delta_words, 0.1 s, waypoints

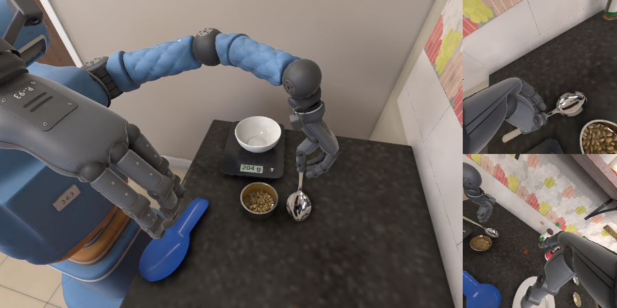R -132 222 163, 0 100 0, 94 0 -34, 96, tips 17 -13 122, 29 106 124, 6 107 125, -18 107 121. L 147 476 378, -34 94 -8, -93 -32 18, 6, tips 17 -38 122, 25 -59 124, 6 -61 124, -14 -63 121. Camera 549, -5 74 68, 100 6 0

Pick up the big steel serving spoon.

R right 0 tipaway 0 L down 10 tipleft 1 open 8t499507502i500496501m500498501r500500500
